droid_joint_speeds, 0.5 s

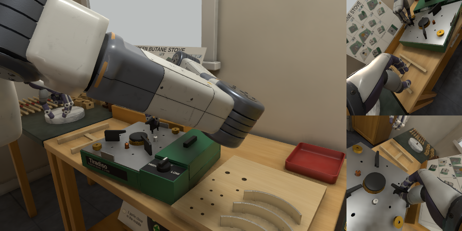R joints 53 39 -54 89 89 -70 -42, 554 -121 888, -3 5 -100, 19 98 5, 2, tips 15 38 124, 23 55 126, 7 55 125, -10 43 56, -22 42 51. L joints 89 70 -105 131 64 -43 25, 430 185 918, -1 0 -100, -71 70 0, 24, tips 15 -28 124, 24 -67 125, 6 -67 125, -10 -40 66, -22 -39 60. Torso joints 690. Base. Camera -119 -509 1186, 85 40 -34, 41 -91 -3

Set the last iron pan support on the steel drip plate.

[-0.03, -0.01, -0.01, -0.03, -0.01, 0.03, -0.03, 1.00, 0.000, 0.000, 0.000, 0.000, 0.000, 0.000, 0.000, 0.000, 0.000, 0.000, 0.000, 0.000, 0.000, 0.000, 0.000, 0.00, 0.00, 0.00, 0.00, 0.00, 0.00, 0.00, 0.75, 0.000, 0.000, 0.000, 0.000, 0.000, 0.000, 0.000, 0.000, 0.000, 0.000, 0.000, 0.000, 0.000, 0.000, 0.000, 0.000, 0.000, 0.000, 0.000]
